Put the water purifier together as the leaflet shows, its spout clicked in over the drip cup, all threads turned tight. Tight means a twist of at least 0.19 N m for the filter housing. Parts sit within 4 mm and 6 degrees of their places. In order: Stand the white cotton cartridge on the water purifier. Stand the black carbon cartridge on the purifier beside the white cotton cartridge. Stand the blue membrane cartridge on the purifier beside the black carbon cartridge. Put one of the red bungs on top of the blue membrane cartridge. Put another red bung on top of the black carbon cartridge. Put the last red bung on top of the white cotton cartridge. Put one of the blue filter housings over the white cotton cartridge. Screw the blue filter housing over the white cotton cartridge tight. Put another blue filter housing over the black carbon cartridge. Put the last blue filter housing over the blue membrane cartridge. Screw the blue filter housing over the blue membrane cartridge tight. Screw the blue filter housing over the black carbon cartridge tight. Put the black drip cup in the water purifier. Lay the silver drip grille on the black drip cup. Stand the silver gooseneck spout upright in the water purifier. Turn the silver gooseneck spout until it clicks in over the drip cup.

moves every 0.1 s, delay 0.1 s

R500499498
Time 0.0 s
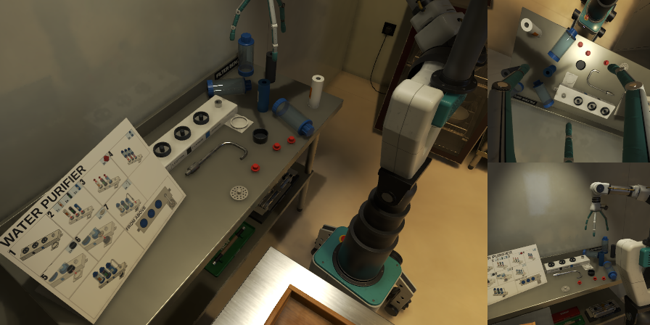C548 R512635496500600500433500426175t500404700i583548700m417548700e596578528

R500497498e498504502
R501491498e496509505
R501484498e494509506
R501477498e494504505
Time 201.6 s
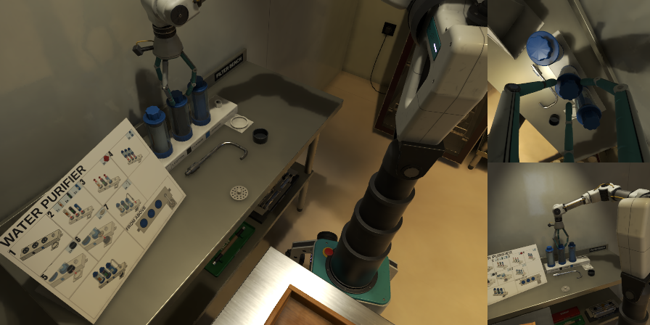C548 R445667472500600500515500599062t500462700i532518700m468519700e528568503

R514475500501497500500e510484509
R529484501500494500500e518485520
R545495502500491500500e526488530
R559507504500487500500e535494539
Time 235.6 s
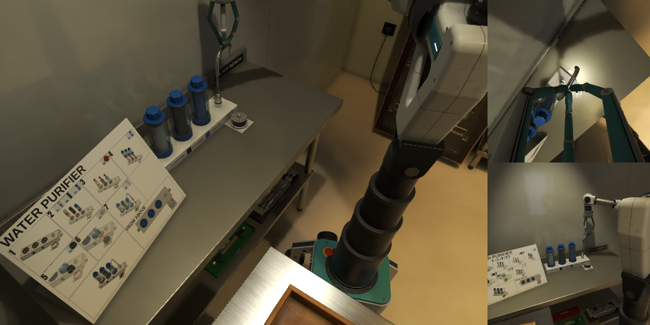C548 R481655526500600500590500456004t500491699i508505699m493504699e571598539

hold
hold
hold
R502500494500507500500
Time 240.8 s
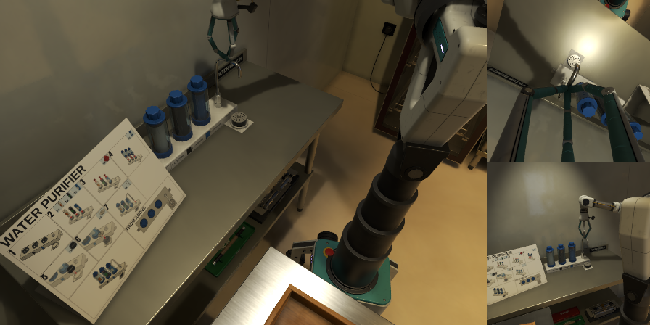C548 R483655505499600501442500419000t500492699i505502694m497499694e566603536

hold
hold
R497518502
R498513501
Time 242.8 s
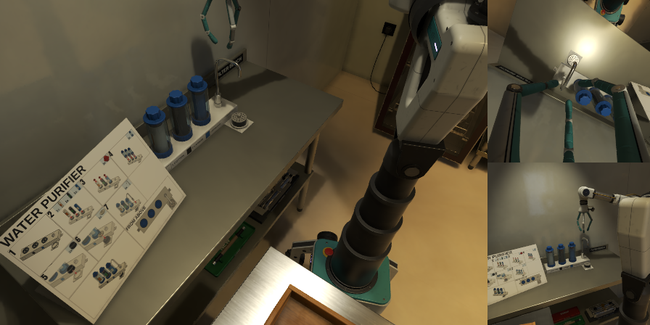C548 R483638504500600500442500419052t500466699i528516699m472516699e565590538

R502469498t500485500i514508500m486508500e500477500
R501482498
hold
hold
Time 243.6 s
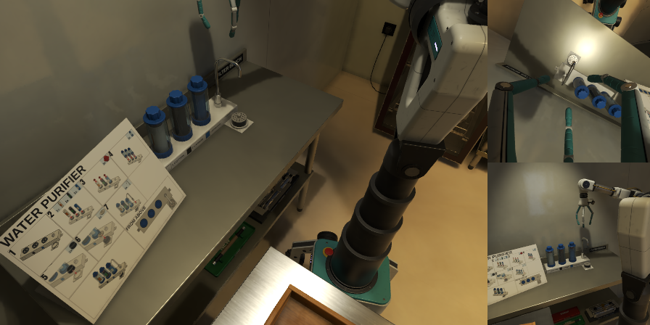C548 R483628504500600500442500419089t500449699i544526700m456525700e565580538

hold
hold
hold
hold
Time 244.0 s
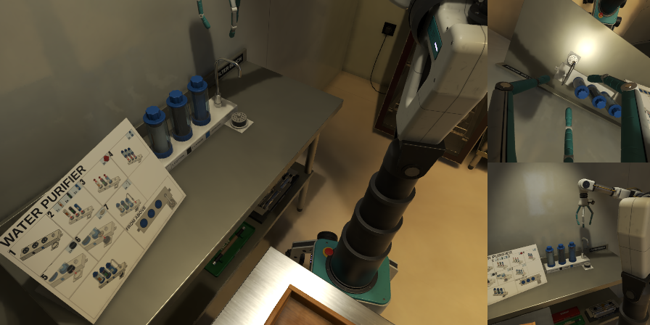C548 R483628504500600500442500419089t500449699i544526700m456525700e565580538

hold
hold
hold
hold
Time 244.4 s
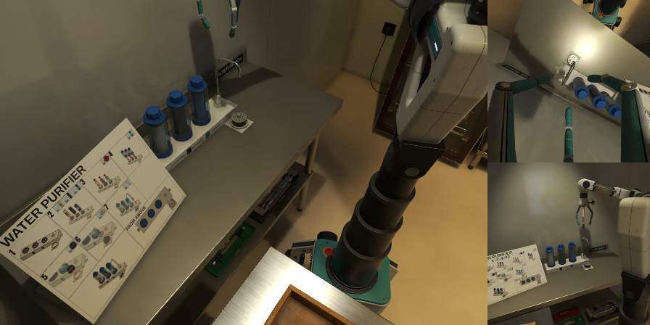C548 R483628504500600500442500419089t500449699i544526700m456525700e565580538

hold
hold
hold
hold
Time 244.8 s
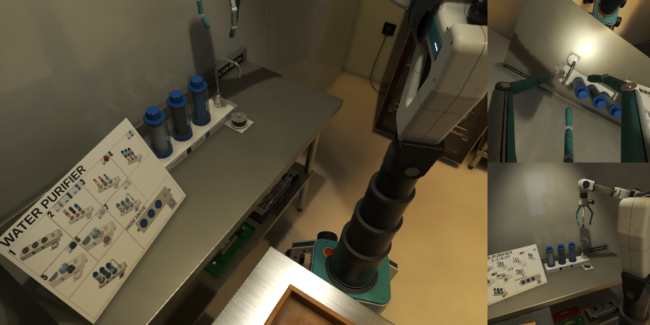C548 R483628504500600500442500419089t500449699i544526700m456525700e565580538

done
